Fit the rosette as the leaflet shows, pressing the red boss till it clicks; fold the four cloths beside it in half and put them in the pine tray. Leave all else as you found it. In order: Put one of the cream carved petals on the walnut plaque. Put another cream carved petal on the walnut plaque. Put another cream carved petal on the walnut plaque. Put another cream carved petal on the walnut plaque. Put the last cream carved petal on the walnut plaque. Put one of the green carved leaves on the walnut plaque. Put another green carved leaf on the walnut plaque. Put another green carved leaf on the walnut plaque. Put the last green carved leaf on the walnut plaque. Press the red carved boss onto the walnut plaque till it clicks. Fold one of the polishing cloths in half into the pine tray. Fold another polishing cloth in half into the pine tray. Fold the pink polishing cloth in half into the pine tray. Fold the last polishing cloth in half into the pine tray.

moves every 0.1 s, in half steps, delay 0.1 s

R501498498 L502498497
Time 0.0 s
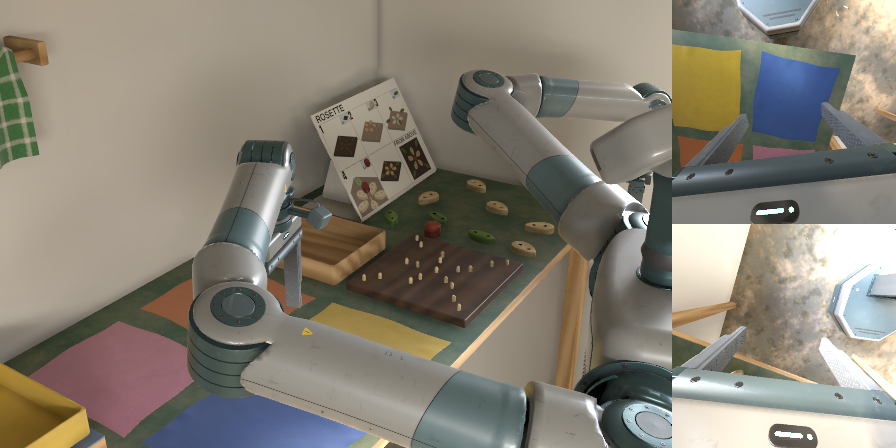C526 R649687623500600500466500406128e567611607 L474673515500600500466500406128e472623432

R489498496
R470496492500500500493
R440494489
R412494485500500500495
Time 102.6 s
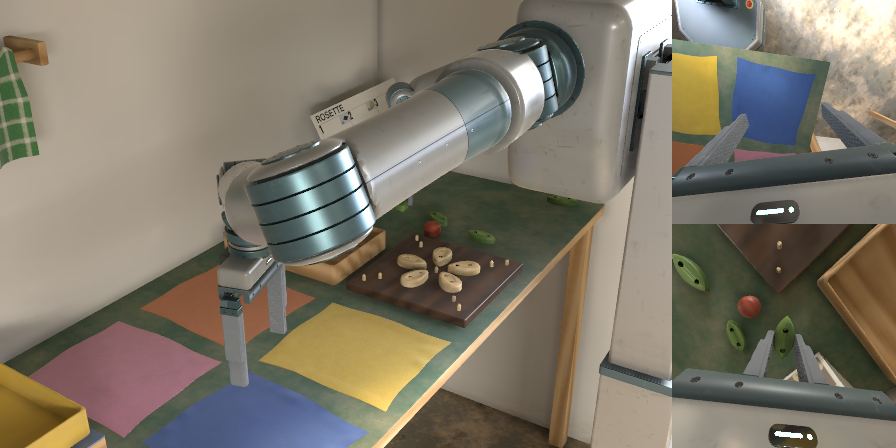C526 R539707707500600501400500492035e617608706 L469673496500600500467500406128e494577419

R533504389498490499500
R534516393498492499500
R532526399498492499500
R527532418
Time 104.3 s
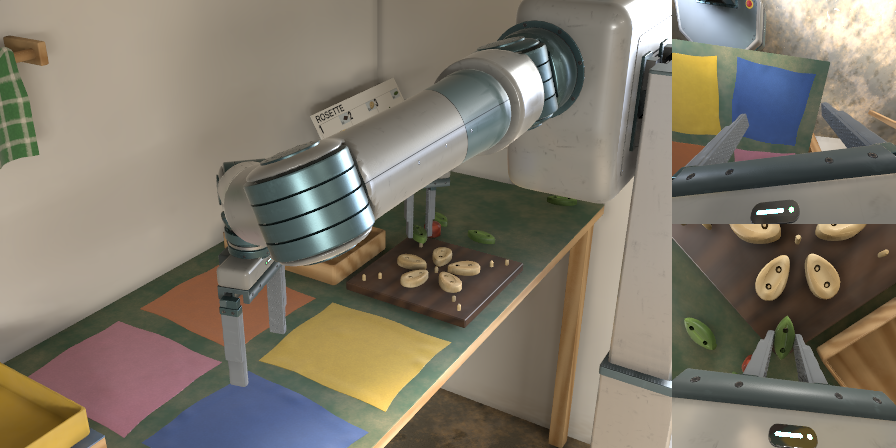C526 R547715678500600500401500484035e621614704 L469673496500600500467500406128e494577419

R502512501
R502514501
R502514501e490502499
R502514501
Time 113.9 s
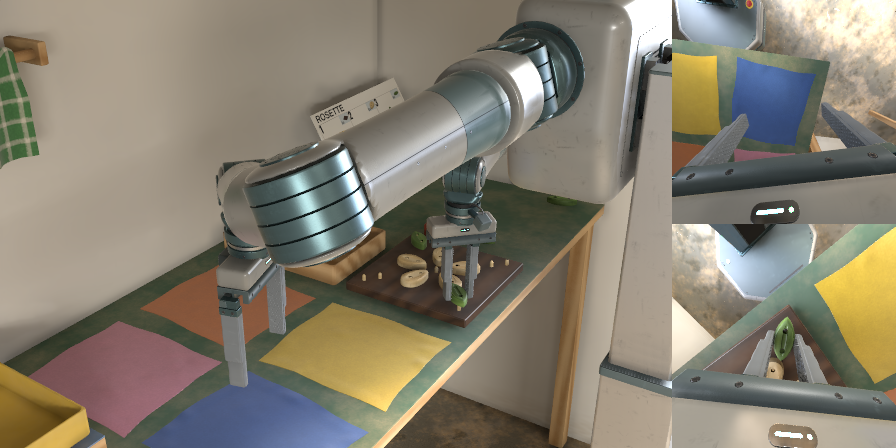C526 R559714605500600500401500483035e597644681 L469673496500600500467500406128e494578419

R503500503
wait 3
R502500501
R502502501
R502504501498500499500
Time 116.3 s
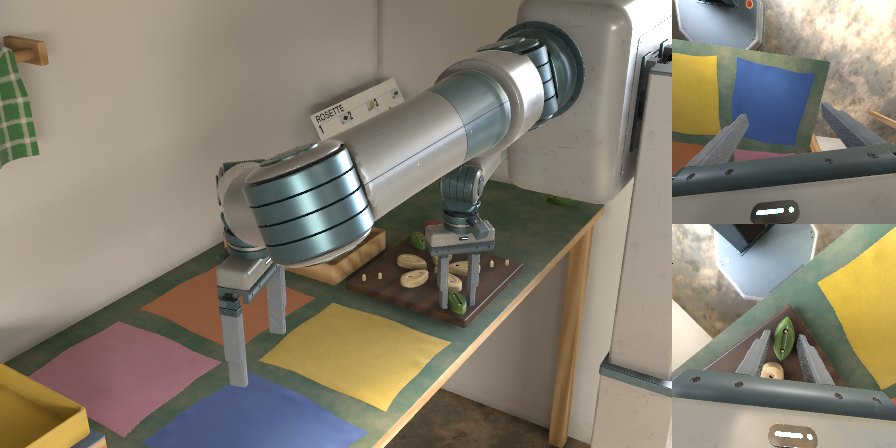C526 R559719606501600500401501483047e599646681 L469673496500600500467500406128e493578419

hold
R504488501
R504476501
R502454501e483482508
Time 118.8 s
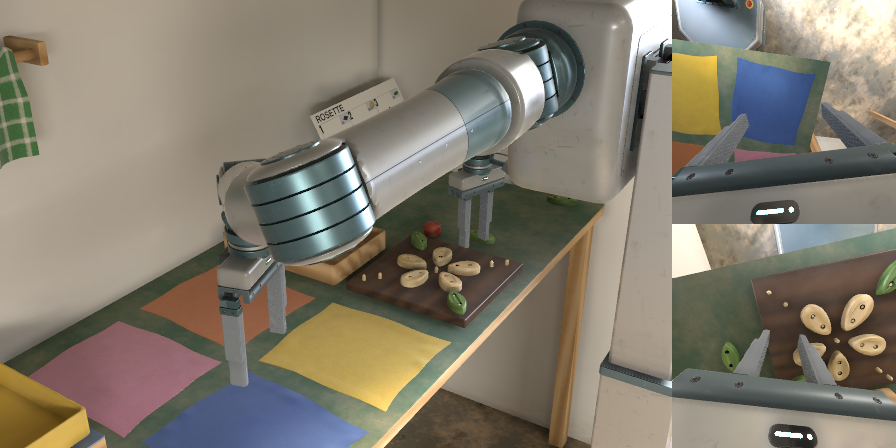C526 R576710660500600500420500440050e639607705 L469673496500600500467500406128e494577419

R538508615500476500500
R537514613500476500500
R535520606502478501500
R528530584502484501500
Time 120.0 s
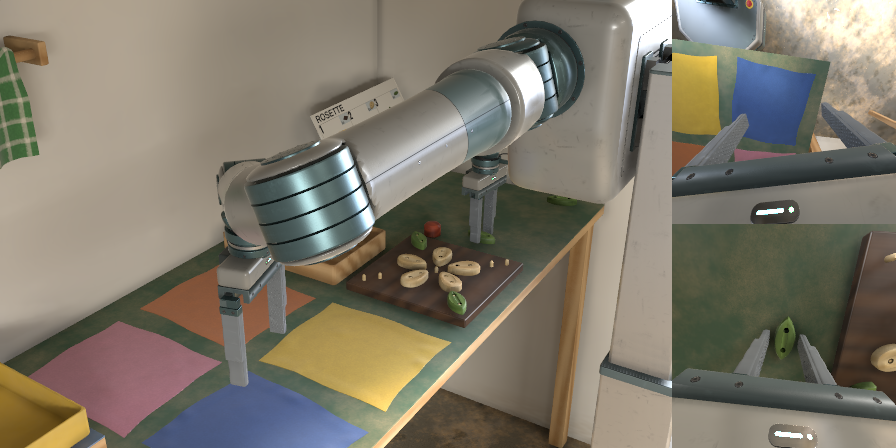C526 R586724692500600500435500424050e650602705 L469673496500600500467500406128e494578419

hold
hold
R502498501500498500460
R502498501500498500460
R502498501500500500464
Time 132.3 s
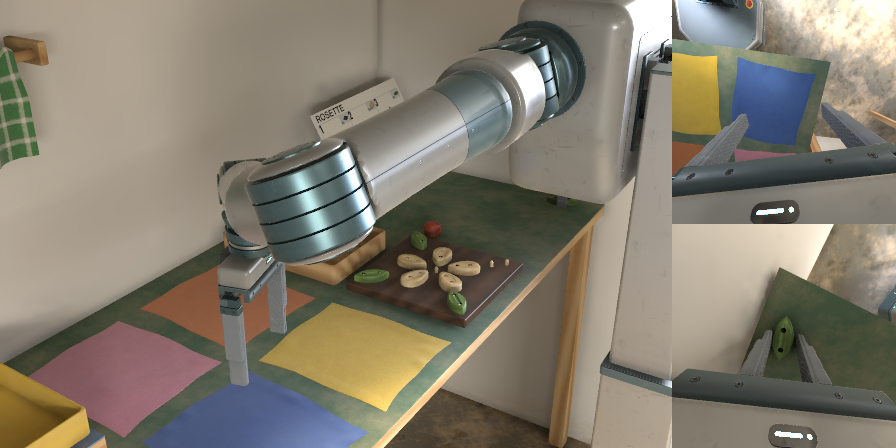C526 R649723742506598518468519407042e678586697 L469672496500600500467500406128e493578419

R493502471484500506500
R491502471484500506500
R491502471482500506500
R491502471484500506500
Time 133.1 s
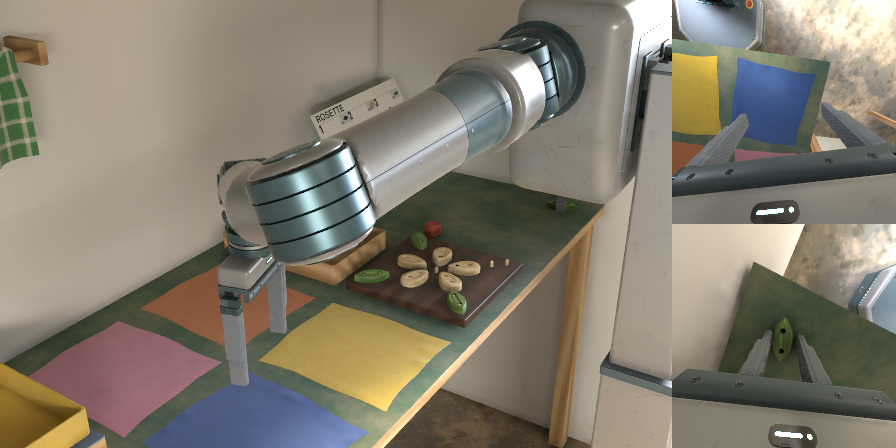C526 R646724734501600501468501405042e678587697 L469672496500600500467500406128e493578419

hold
hold
hold
R502498499500500500460
R502498499500500500460
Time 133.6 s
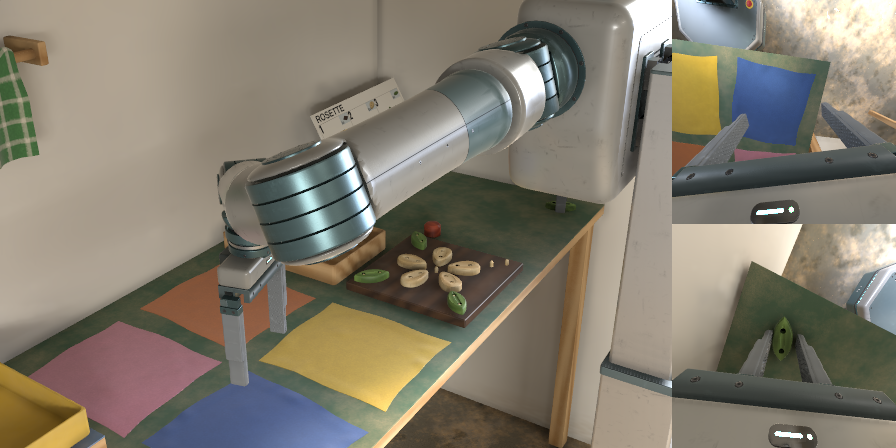C526 R646724734500600500468501405041e678587697 L469672496500600500467500406128e493578419

R502498499500500500465
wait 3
R498478493
R489458485
R475436462500496500500
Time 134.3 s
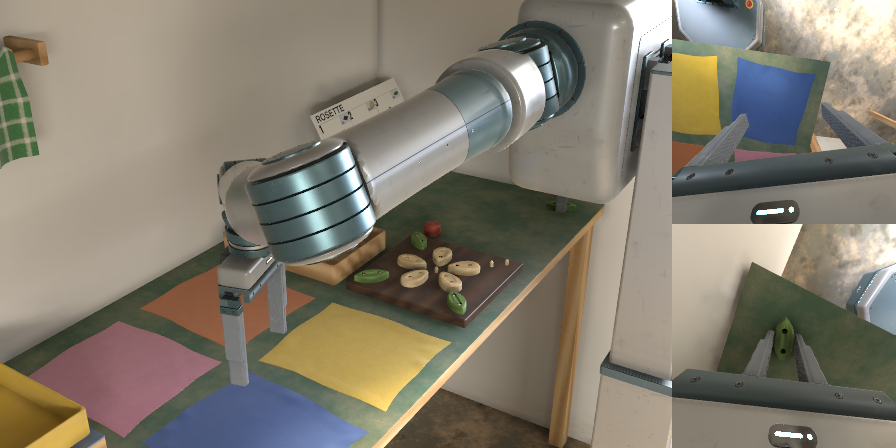C526 R646724734500600500468500405035e678586697 L469672496500600500467500406128e493578419

R459430436500492500500
R444440413500486500500
R437458401500484500500
R430478395499484502500
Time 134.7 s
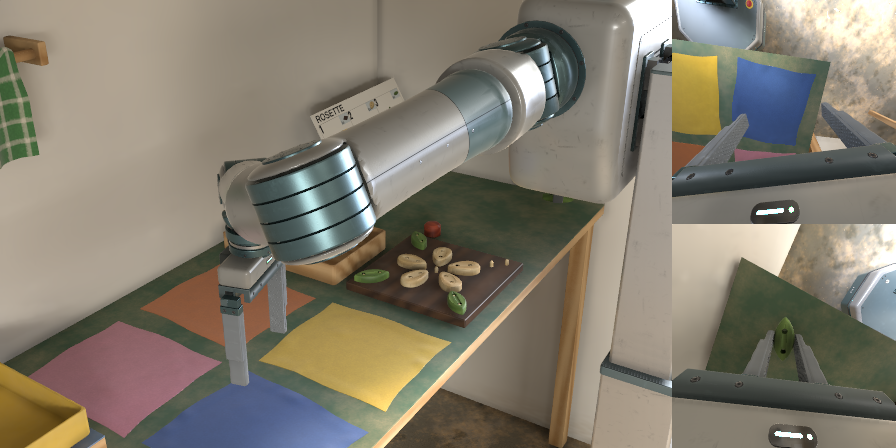C526 R641713725501600501472501404035e685581693 L469672496500600500467500406128e493578419

R429490393498484501500
R429494391498482501500
R429496391498482499500
R430496389500482500500
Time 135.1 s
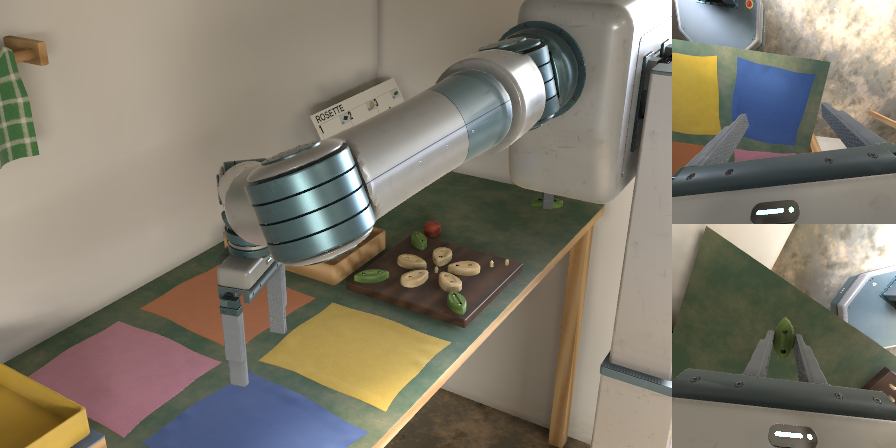C526 R628711708500600501481501402035e684581694 L469673496500600500467500406128e493578419

R429496391500484500500
R429500391500484500500
R429502391498486499500e436540531
R429504391498486501500
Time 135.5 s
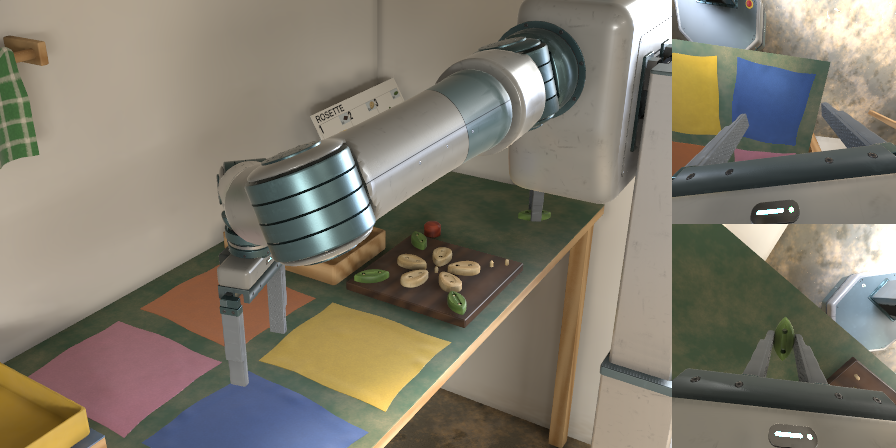C526 R616710689501600501491501400035e678585697 L469673496500600500467500406128e493578419

R429502393498486501500
R429504391500486500500
R429504391500486500500
R429506391500486500500
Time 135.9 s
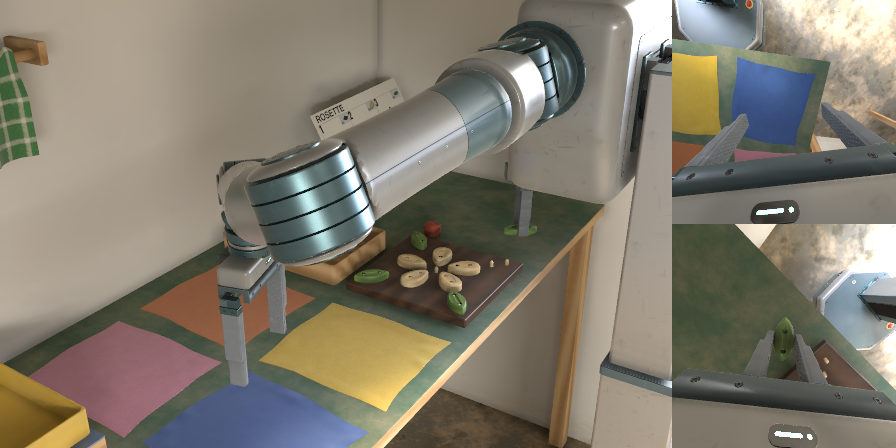C526 R604711671500600500499500400035e665594702 L469673496500600500467500406128e493578419

R432506394498486501500e389570513
R443510409498488501500
R456512431
R476510459500496500500
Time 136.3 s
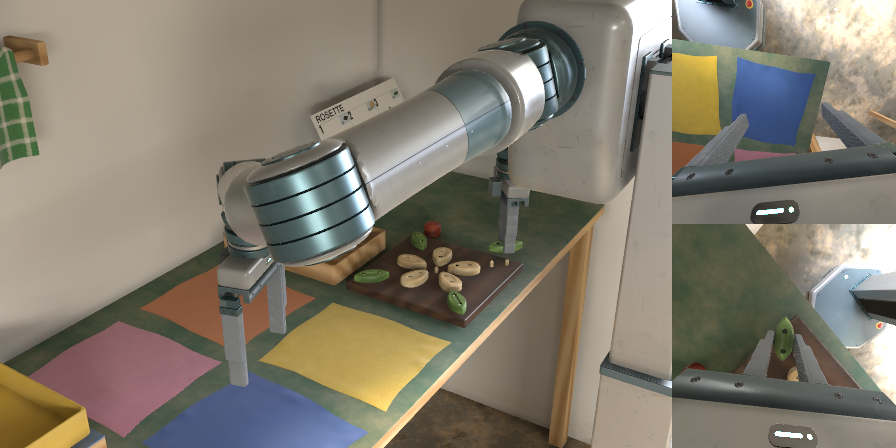C526 R592712653500600500507500400035e647606705 L469673496500600500467500406128e493578419

R489506481
hold
hold
hold
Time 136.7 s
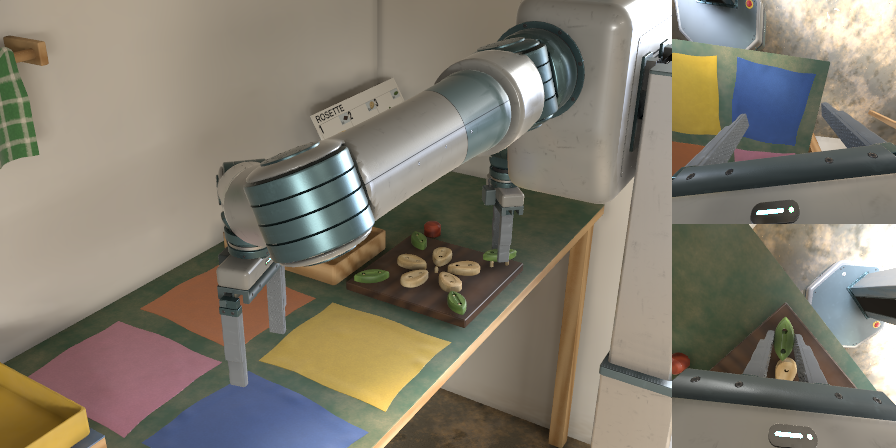C526 R589714648500600500509500400035e641611704 L469673496500600500467500406128e494578419

hold
hold
hold
R504500501
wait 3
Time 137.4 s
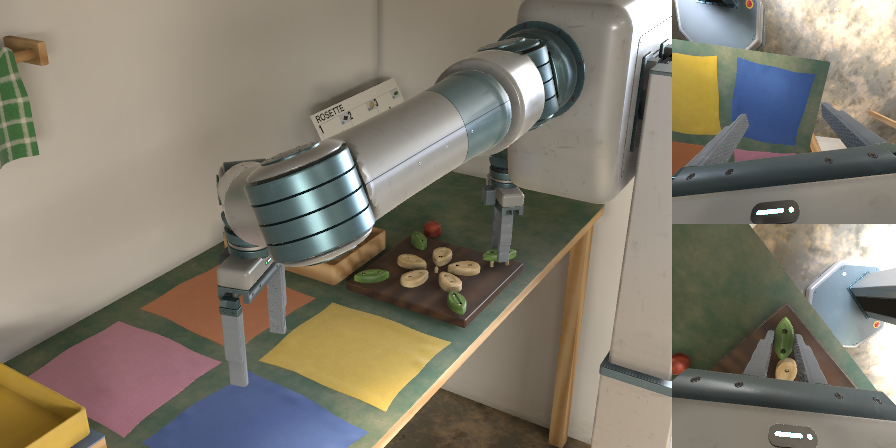C526 R589714648500600500509500400035e641611704 L469673496500600500467500406128e494578419

R502500501
R502502501
R502504501
R502506501
R502508499
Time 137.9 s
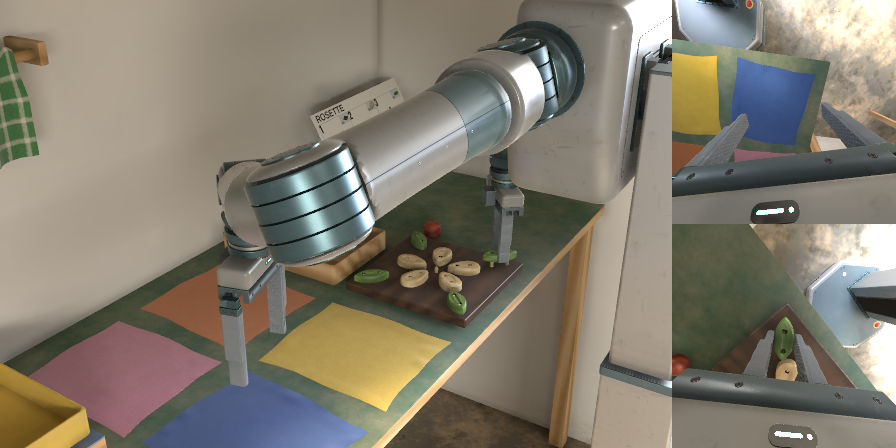C526 R589715648500600500509500400035e641611704 L469673496500600500467500406128e494578419

R502510499
R502512499
R502514501
R502514501
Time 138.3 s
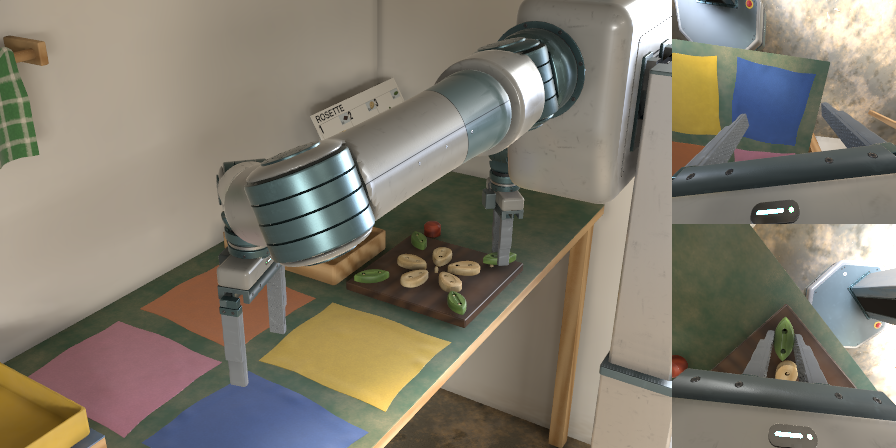C526 R589716648500600500509500400035e641612704 L469673496500600500467500406128e494578419

R502514501
R502512499
R502510501
R502506501
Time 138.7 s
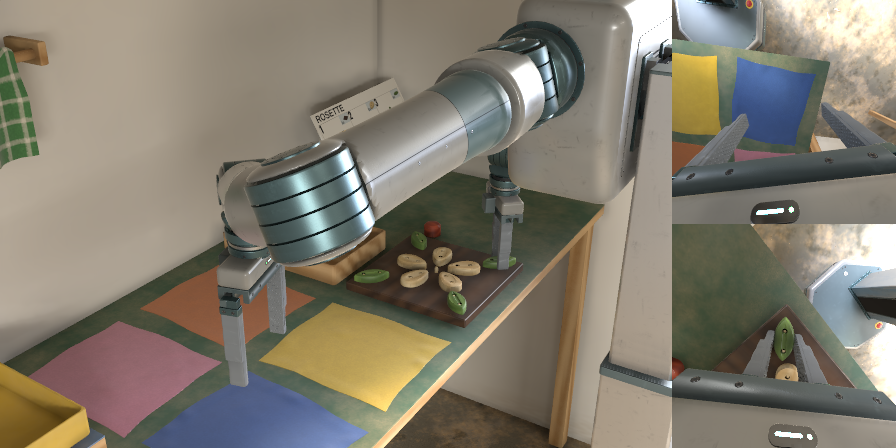C526 R589719648500600500509500400035e641613703 L469673496500600500467500406128e494578419

R502506501
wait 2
R502502501
R502500501500502500512
hold
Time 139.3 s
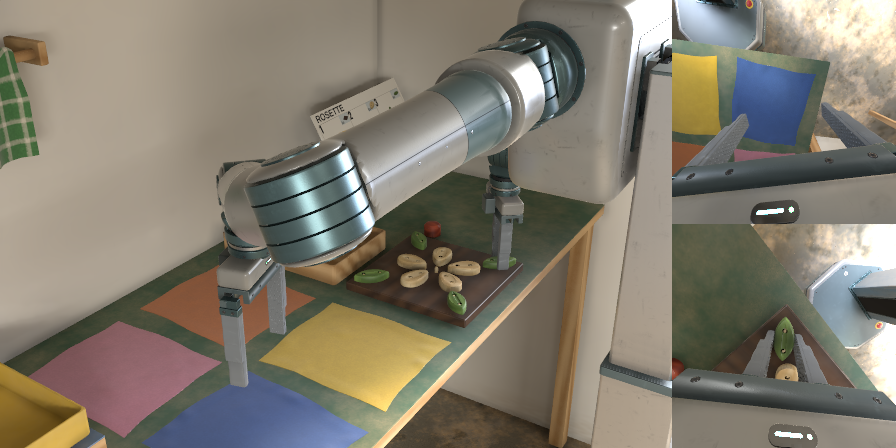C526 R589719648500600500509500400035e641613703 L469673496500600500467500406128e493578419

hold
hold
R502496499
R502488499
R502476501
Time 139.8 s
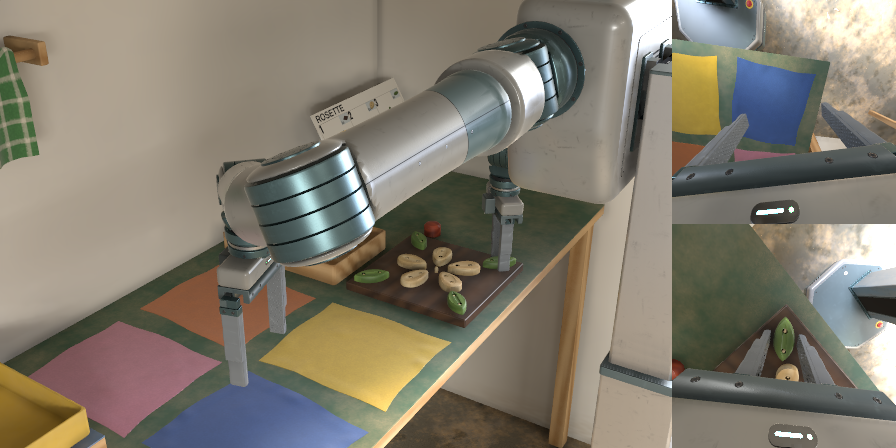C526 R589719648500600500508500400047e641613703 L469673496500600500467500406128e494578419

R500454500
R500440500
R502450499
hold
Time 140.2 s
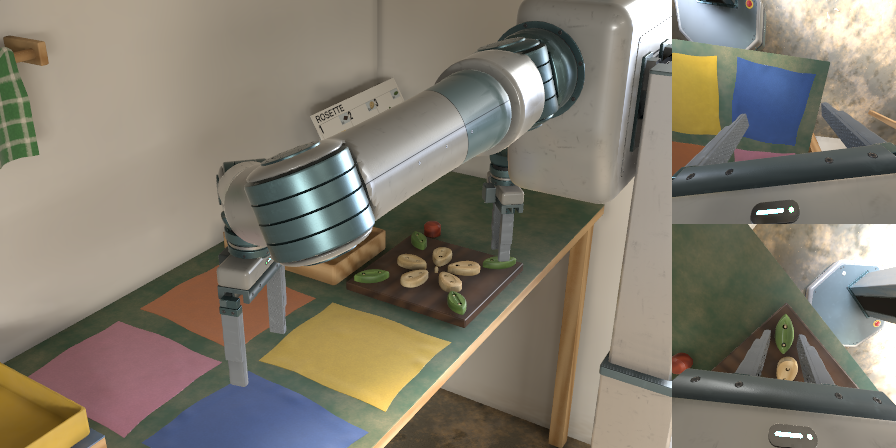C526 R589711648500600500508500400047e642610704 L469673496500600500467500406128e494578419

R502490499
hold
hold
hold
R492500516502500501503
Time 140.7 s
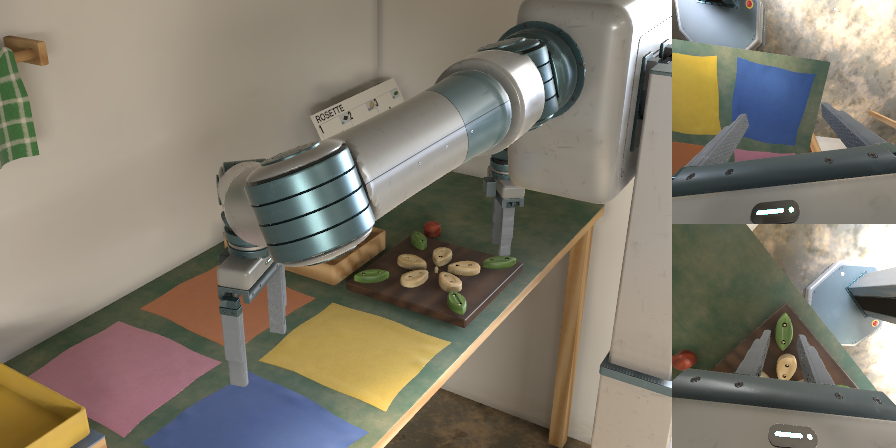C526 R589709648500600500508500400047e643609705 L469673496500600500467500406128e494578419

R480500536502502501505
R462498567499506502500e497468510
R451498586499508502503
R443496601499510502500
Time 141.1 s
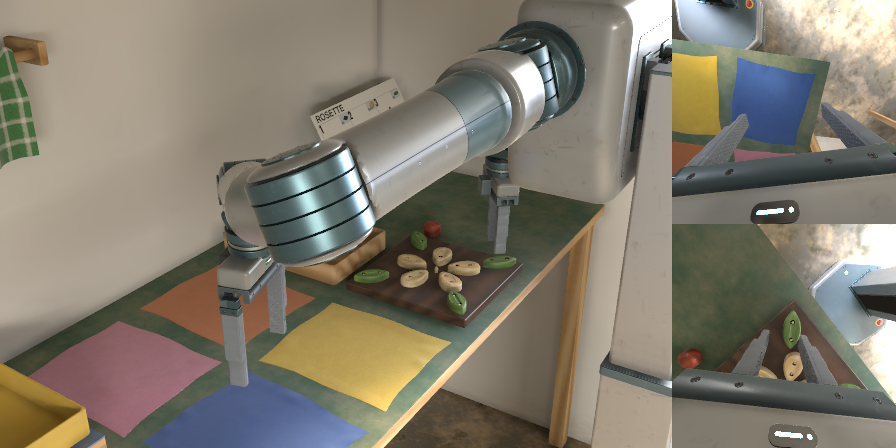C526 R586709653500600501507501400052e643607705 L469673496500600500467500406128e494578419

R440496602500508500500
R440498604500508500500
R440502604
R440508604
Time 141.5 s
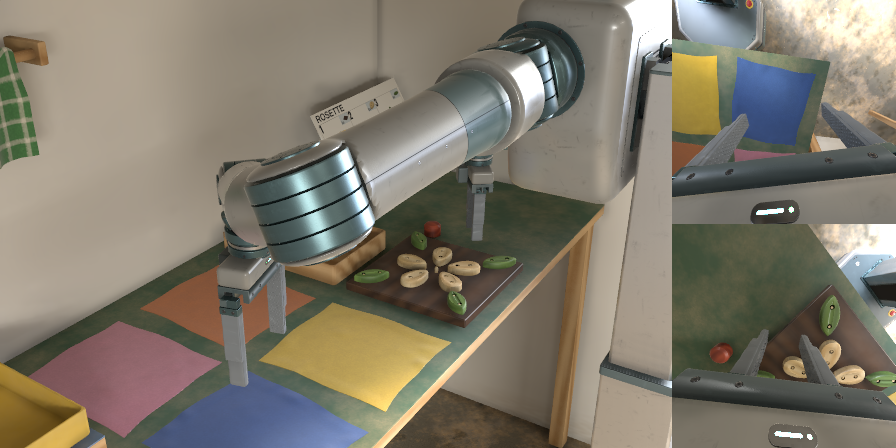C526 R576709670500600500502500400055e641601707 L469673496500600500467500406128e494578419

R440512604e463492507
R442514605e457496505
R443516601e453498504
R451512586
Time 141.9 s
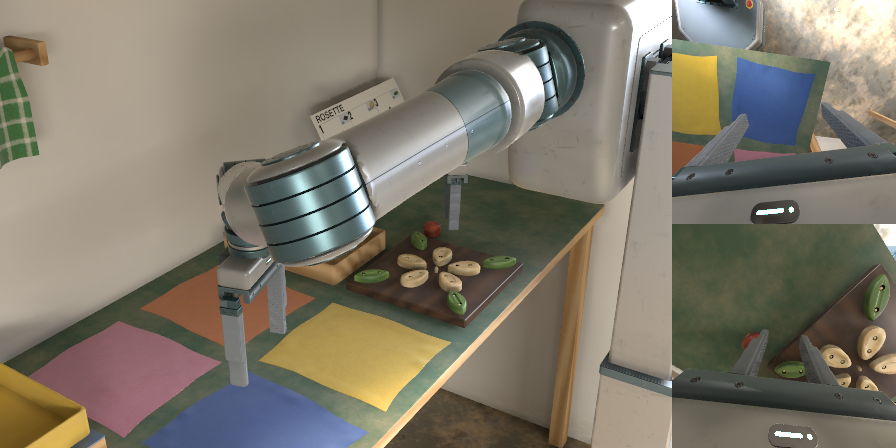C526 R567711686500600500501500400055e636600708 L469673496500600500467500406128e494578419

R462510567
R479504540
hold
R499498504
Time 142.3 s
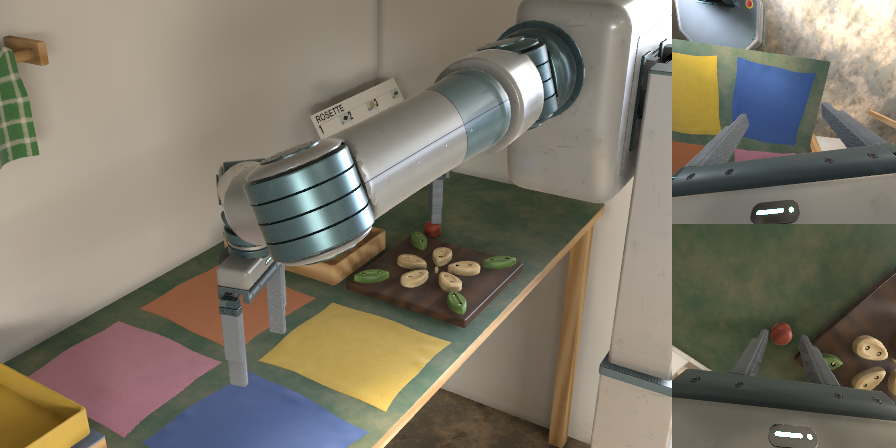C526 R558713701500600500501500400055e630600708 L469673496500600500467500406128e494577419

hold
hold
hold
hold
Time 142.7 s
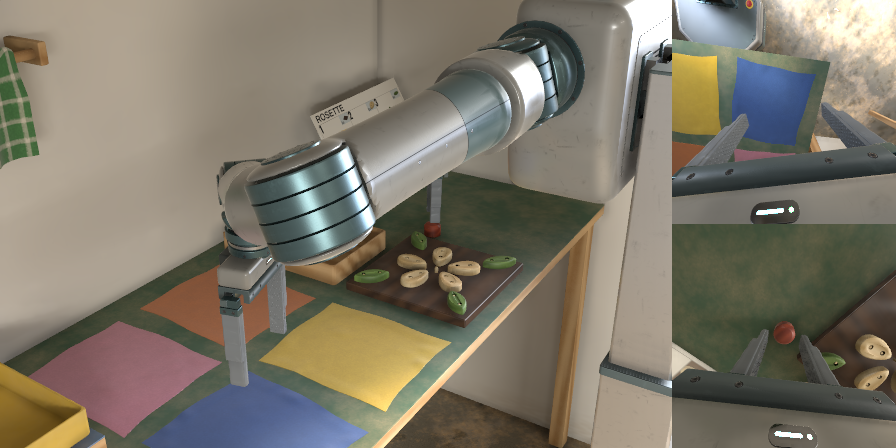C526 R558713701500600501501501400055e630601708 L469673496500600500467500406128e494577419

R502512499500502500500
R502524499
R502532499
R501530498
R502526499
